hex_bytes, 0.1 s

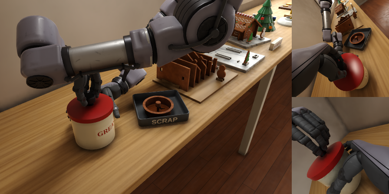R -161 434 546, -6 28 -96, -100 0 6, 96, tips 15 -25 117, 27 118 116, 5 120 117, -17 119 114, -42 114 95. L -157 355 525, -1 100 0, -39 -1 -92, 30, tips 15 -25 124, 23 -70 126, 5 -70 126, -12 -63 122, -32 -65 109. Base. Camera 1321, 0 56 83, 100 1 0

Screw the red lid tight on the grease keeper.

8008008008008008000008008008008008008008008008008008008008008008007F67F98097FF8037CDAE48068108048008008008008008008007F38007FB7E8800800800800
